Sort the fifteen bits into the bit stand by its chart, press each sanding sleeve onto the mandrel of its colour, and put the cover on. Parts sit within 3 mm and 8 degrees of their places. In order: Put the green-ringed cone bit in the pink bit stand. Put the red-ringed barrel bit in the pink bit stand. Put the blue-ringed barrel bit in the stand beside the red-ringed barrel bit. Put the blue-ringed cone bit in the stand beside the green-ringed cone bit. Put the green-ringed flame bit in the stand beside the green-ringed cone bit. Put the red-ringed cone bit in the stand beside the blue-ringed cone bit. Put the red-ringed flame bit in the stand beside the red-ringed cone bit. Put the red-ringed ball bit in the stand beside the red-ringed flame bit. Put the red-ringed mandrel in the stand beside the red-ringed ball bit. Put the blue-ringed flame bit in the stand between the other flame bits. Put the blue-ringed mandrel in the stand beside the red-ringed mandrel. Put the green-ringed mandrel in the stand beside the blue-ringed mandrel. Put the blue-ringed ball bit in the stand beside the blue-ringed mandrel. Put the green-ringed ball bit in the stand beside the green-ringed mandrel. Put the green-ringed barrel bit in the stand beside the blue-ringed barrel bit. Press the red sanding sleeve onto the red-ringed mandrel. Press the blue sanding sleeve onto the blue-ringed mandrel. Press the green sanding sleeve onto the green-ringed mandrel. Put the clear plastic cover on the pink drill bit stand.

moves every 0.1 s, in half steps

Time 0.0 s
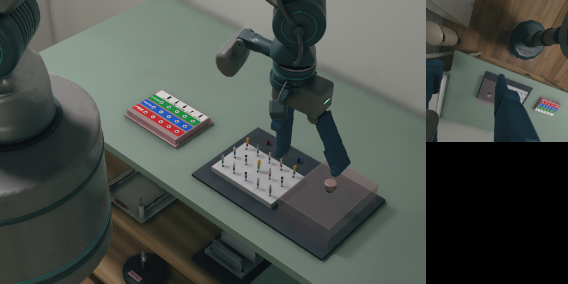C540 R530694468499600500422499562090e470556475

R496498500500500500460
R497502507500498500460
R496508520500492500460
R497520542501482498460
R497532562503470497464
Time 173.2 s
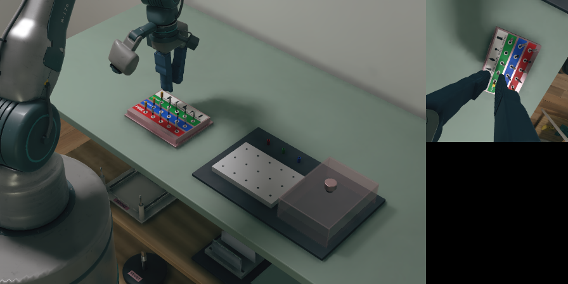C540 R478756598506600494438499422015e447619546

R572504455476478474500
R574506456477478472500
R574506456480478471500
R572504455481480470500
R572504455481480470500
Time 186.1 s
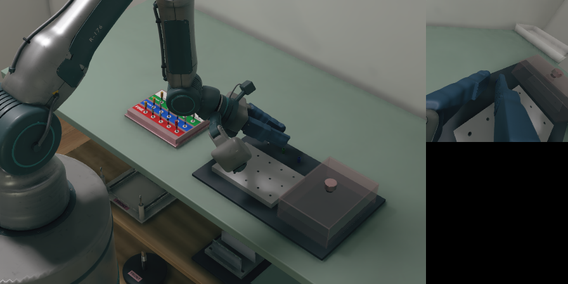C540 R546759553587550498502494400015e475633542

R568520475498506499500
R542520484500504500500
R521516492
R505508498
hold
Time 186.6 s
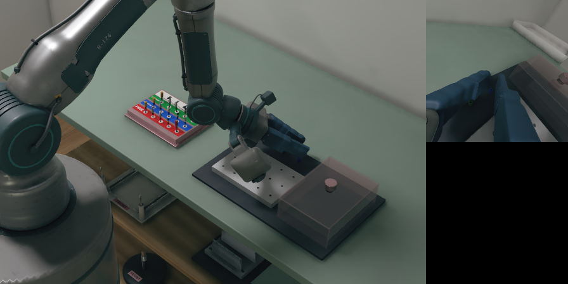C540 R554764550586550496499493400015e482638539

hold
hold
hold
hold
R496496500
hold
hold
R498498499
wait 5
R500504500
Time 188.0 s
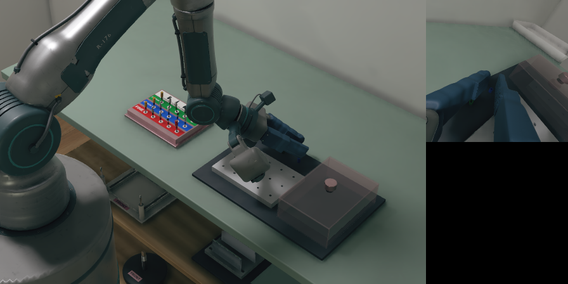C540 R554764550586550496499493400015e482638539

R503512499
R504516500
R506514501
R506512501
R504510500
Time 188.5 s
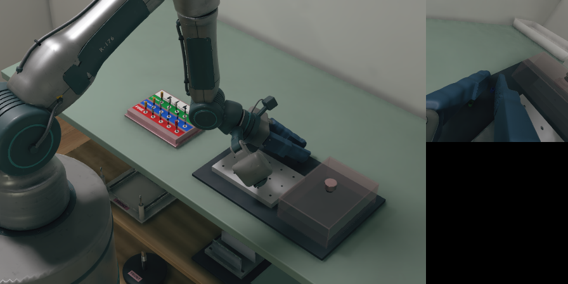C540 R555768551586550496499493400015e484642540

R502506501
R502504501
hold
hold
R498498499498500499485
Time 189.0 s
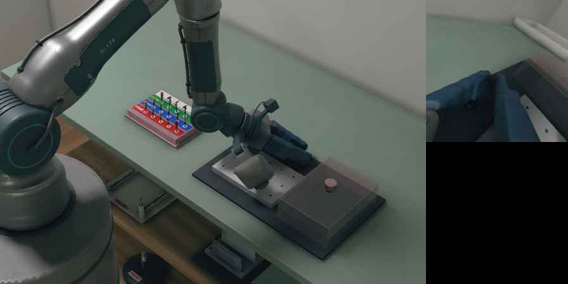C540 R556769551586550496499493400015e485644541

hold
hold
hold
hold
hold
R498494499
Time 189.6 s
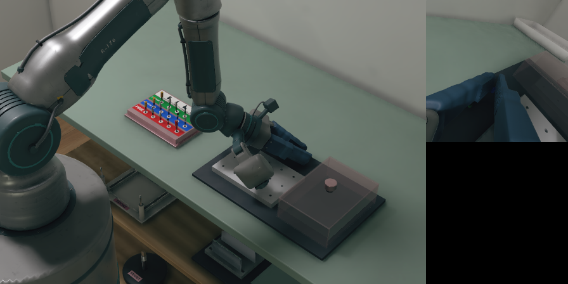C540 R556769551587550495499493400006e485644541

R498488499
R498480499
R498472499
R498462499
R498452499
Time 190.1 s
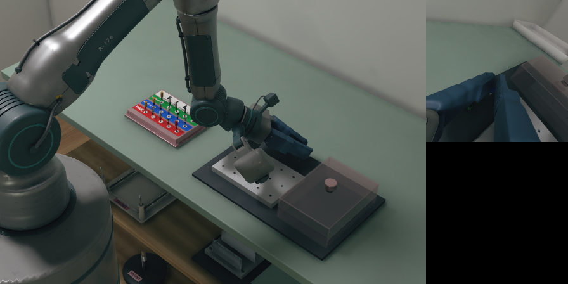C540 R556764551587550495499493400006e483639539

R498446499
R495446502
R474456510501498498500
R447468520500496500500
R422480533500494500500
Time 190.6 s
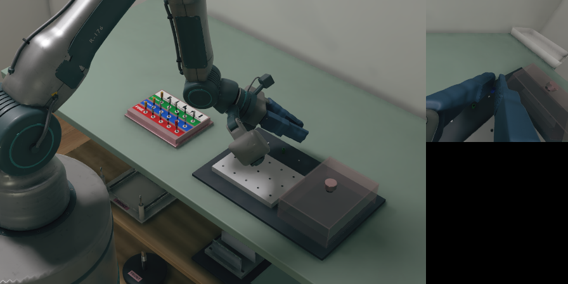C540 R551753553587550497501493400006e475629537

R408490540500492500500
R403496542500490500500
R403496542500490500500
R401496541500492500500
R401496541500492500500
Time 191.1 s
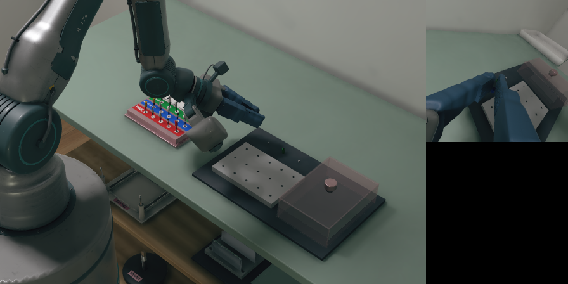C540 R527752564587550503508493401006e460626547

R402496544500490500500
R403498542500490500500
R403498542502490501500
R406500539500492500500
R417502533500492500500
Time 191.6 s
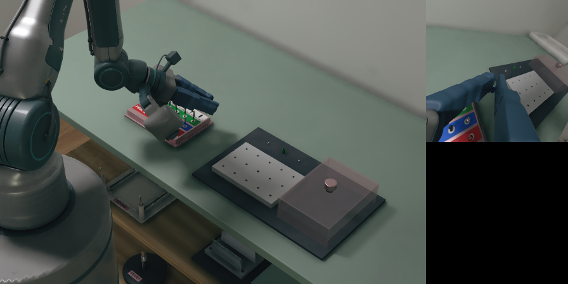C540 R502751575586549510516493402006e441625555

R432506529499494502500
R455508517501496503500
R476508509
R491506500
hold
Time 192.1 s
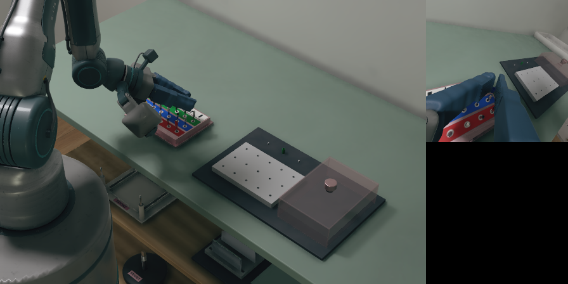C540 R491753580586550513519493402006e433627559

hold
hold
hold
hold
R503498497
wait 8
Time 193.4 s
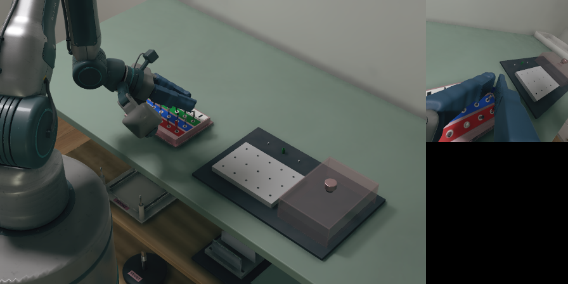C540 R491754580586550513519493402006e433627559

R501506494
R502514490
R501518492
R500514496
R501510498
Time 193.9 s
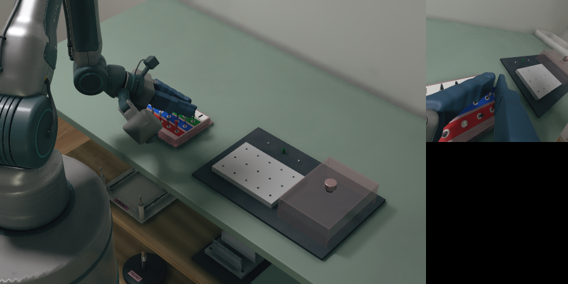C540 R491757579586550513519493402006e434630561

R501506498
R501506498
R499504497
R499502497
hold
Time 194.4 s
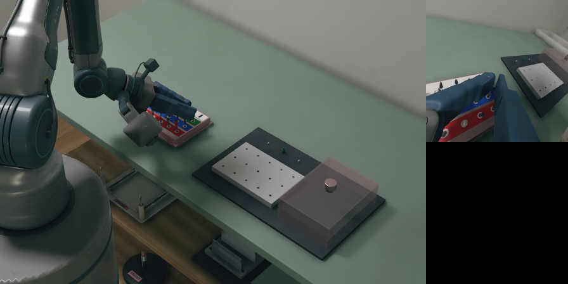C540 R491759579586550513519493402006e434632563

hold
R500502500
R498506499
R498508499
R498508499
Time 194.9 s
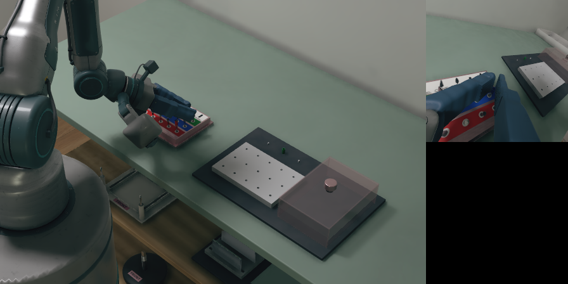C540 R491761579586550513519493402006e434633564

R499508497
R500510496
R501512494
R502516495
hold
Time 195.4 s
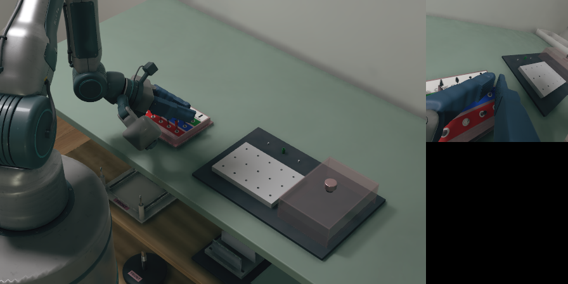C540 R491761579586549514519494402006e434635565

hold
R502514496
hold
hold
hold
R502510495
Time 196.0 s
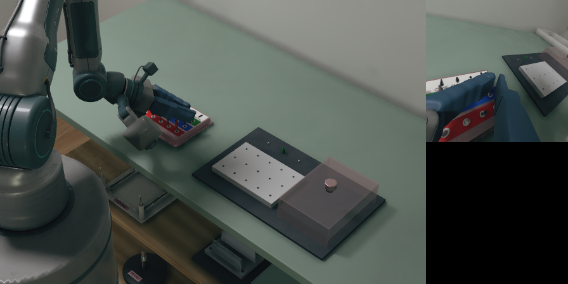C540 R491761579586549514519494402006e434635565

R502506496
R502502496504500500500
R500498496509498500500
hold
R501498498504500500510
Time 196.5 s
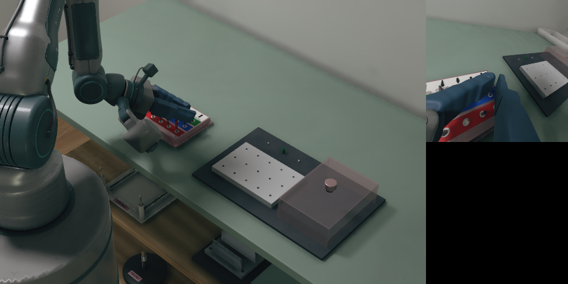C540 R491761579586549516520497402006e434635565

R501498498502500501506
R499498497500500500500
hold
hold
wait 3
R502496496
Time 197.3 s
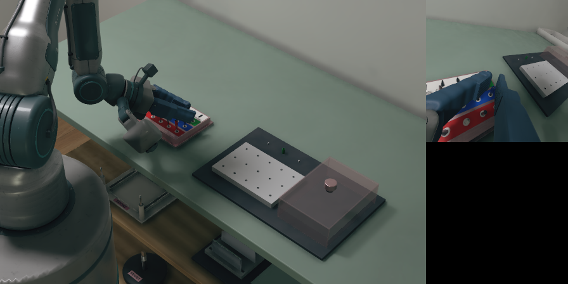C540 R491761579586549516520498402012e434635565

R502492496
R502482496
R500470496
R500458496
R504454495500502500503
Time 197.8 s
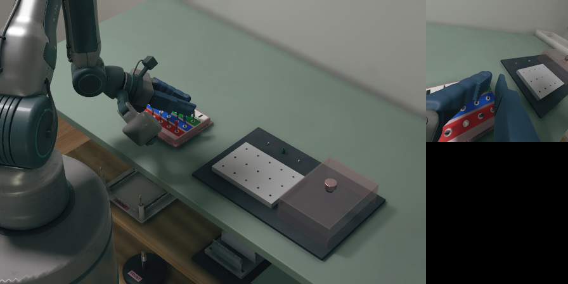C540 R491755579586549516520498402012e433630561

R525460489500504500500
R551474479500506500500
R577494469498508499500
R593510463498510499500
R598516460497510501500
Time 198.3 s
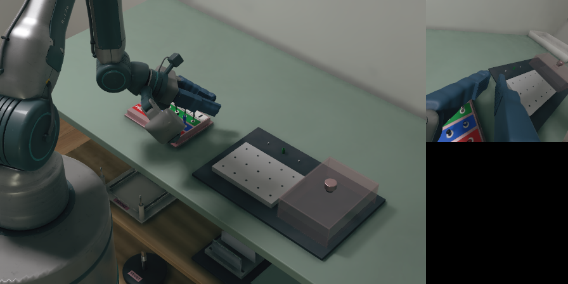C540 R508752572587549510513496401015e444626555

R598518460497512501500
R597518460498512499500
R598518460498510499500
R597518460498510499500
R593520463498510499500
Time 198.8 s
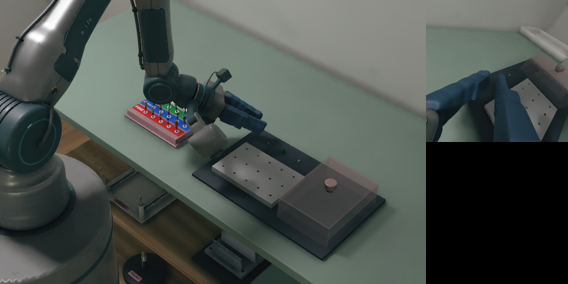C540 R533758562587550500504494400015e464632549

R580524468497510501500
R564524474497508501500
R540520483
R519516491
R503508497
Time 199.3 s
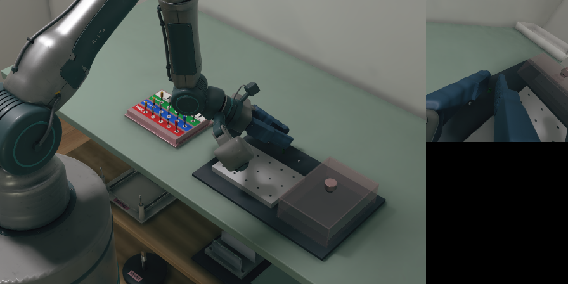C540 R546764558586550496499493400015e475638546

R498502499
hold
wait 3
R496496500
hold
R497498501
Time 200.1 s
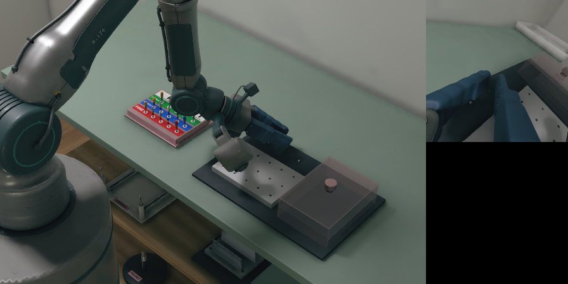C540 R545764558587550496499493400015e475638546

hold
hold
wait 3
R501504498
R503510499500502500500
R504514500
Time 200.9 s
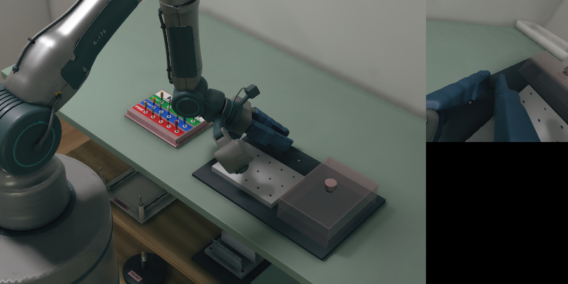C540 R546766558586550495499493400015e476640546

R506514501
R506512501
R506510501
R504506500
R503504499
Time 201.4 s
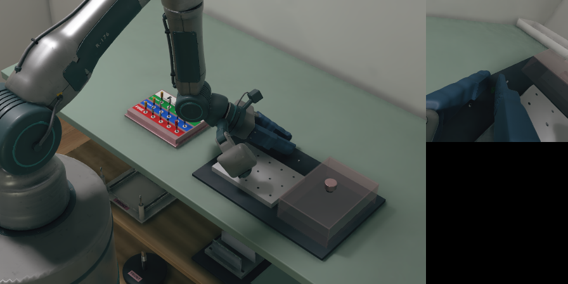C540 R548769558586550495498493400015e478643547

hold
hold
hold
R498498499501500498485
hold
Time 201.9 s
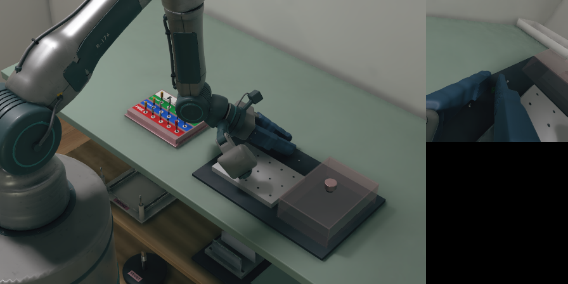C540 R548769558587549495498493400007e478644548

hold
hold
hold
hold
R498494499
R498488499
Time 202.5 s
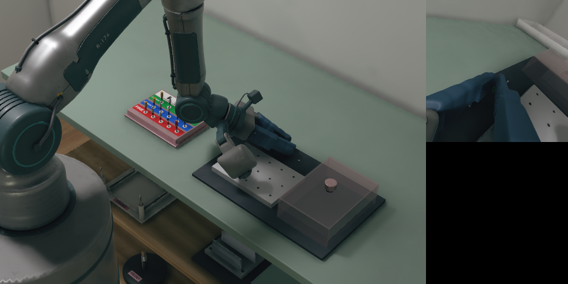C540 R548769558587549495498493400006e478644548

R498480499
R498472499
R498462499
R499452497
R499446497
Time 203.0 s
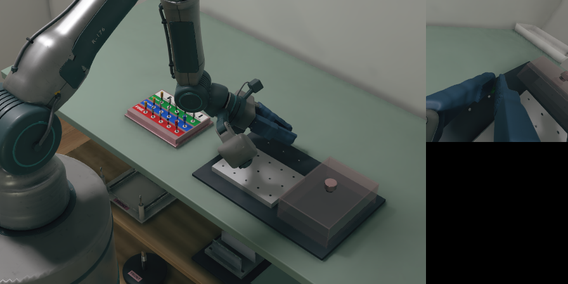C540 R548760558587549495499493400006e476637545

R496446500
R475456511
R451468522
R426482533500500500500
R410490539
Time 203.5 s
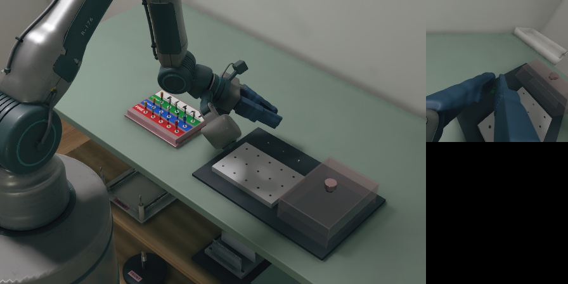C540 R537752564587550495499493400006e466629545

R404494543
R404496543
R404498543
R405498541
R407498542
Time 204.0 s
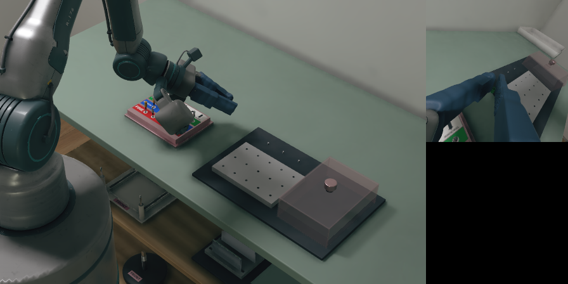C540 R512751575587549495498493400006e448628555

R410498539
R421502535
R435504528
R460508517
R479510508
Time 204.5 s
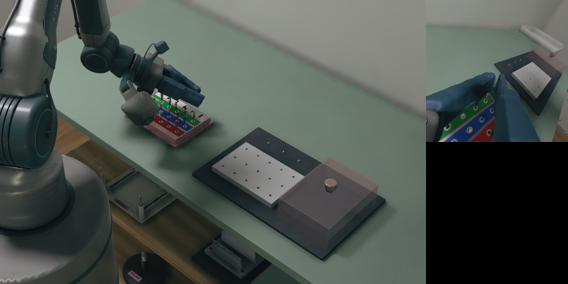C540 R496753583587549495498493400006e434629560

R493506501
hold
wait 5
R502498496
hold
R502498496
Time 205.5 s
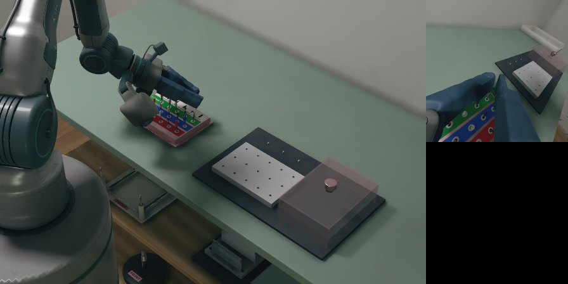C540 R495754583587549495499493400006e434630561

hold
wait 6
R505506498
R509514500
R507518499
R503514497
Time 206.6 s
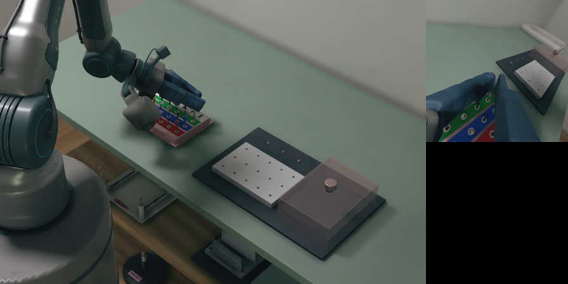C540 R497757583587549495498493400006e435632563

R499508497
R499506497
R499506497
R499506497
hold
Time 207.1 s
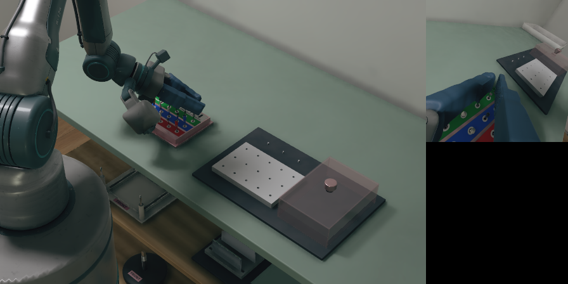C540 R496759583587549495498493400006e435635564

hold
hold
R499502497
R496506498
R496508498
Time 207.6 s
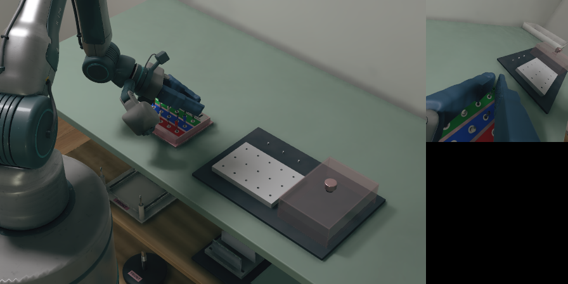C540 R496760583587549495498493400006e435635565

R496508498
R500508496
R500510496
R501512494
R500514496
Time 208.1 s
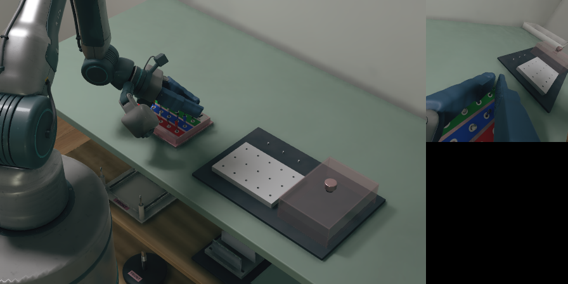C540 R496761583587549495498493400006e435637566

hold
hold
hold
R502510496
R502506496501500503500
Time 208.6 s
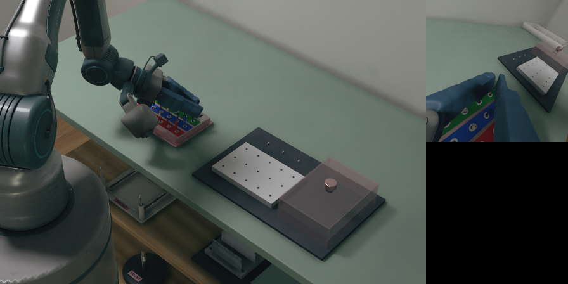C540 R496761583587549495499493400006e435637566

R502502496504500500500
R502498496509500500500
R499498497507500499500
R501498498504500500510
R499498497503500499506
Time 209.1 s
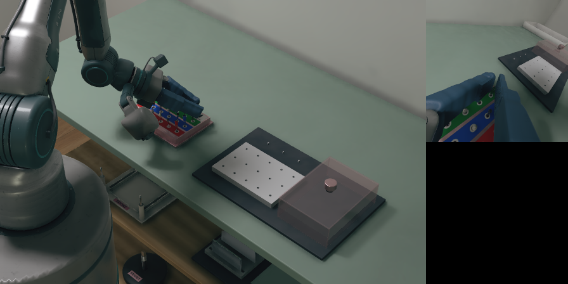C540 R496761583587549498499498400007e435637566

hold
R499498497500500500500
hold
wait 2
R502496496
R501492494
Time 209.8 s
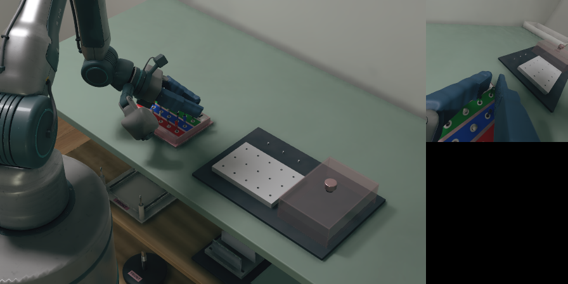C540 R496761583587549498498498400012e435636566

R501482494
R500470496
R501458498
R502452495
R515450480500504509500
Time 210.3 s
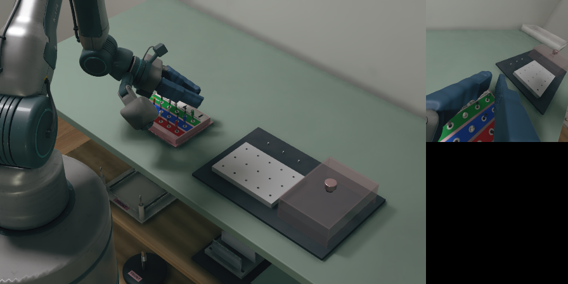C540 R496752582587549498498498400012e434630561

R531456464501508518528
R554470438501514527500
R568488421501516531500
R576496413504516535500
R575498411504516535500
